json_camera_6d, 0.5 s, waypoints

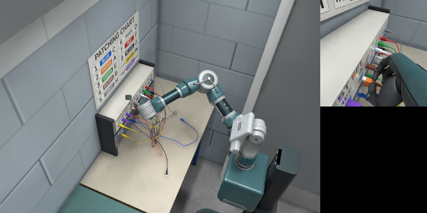R -127 20 1553, -48 43 77, 38 -69 62, 0, tips 19 36 107, 19 56 108, 6 45 63, -10 43 56, -22 42 51. Base. Camera 1345, 4 -69 -72
{"arm": {"position": [-0.127, 0.020, 1.553], "rotation": [-0.795, -0.583, -0.169, 0.376, -0.692, 0.616], "gripper": 0.000, "thumb": [0.019, 0.036, 0.107], "index": [0.019, 0.056, 0.108], "middle": [0.006, 0.045, 0.063], "ring": [-0.010, 0.043, 0.056], "little": [-0.022, 0.042, 0.051]}, "base": [0.000, 0.000, 0.000]}

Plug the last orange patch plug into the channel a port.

{"arm": {"position": [-0.130, 0.019, 1.554], "rotation": [-0.793, -0.585, -0.171, 0.376, -0.691, 0.617], "gripper": 0.001, "thumb": [0.020, 0.043, 0.103], "index": [0.020, 0.049, 0.104], "middle": [0.006, 0.045, 0.063], "ring": [-0.010, 0.043, 0.056], "little": [-0.021, 0.041, 0.052]}, "base": [0.000, 0.000, 0.000]}
